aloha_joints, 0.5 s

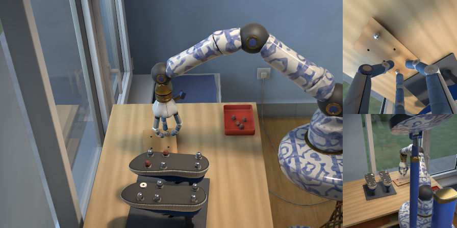R joints 16 48 15 73 -13 61 -107, 624 -75 115, 0 0 -100, -29 96 0, 30, tips 0 -23 146, 20 11 146, -20 11 146. Torso joints 588. Base. Camera 473 1354 1278, 7 -80 -60, -100 -5 -6
[0.285, 0.844, 0.259, 1.273, -0.218, 1.056, -1.871, 0.21, 0.000, -0.023, 0.146, 0.020, 0.011, 0.146, -0.020, 0.011, 0.146, 0.588, 0.000, 0.000, 0.000]

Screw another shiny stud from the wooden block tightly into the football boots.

[0.217, 1.097, 0.390, 0.935, -0.372, 1.164, -2.461, 0.21, 0.000, -0.023, 0.146, 0.020, 0.011, 0.146, -0.019, 0.011, 0.146, 0.588, 0.000, 0.000, 0.000]
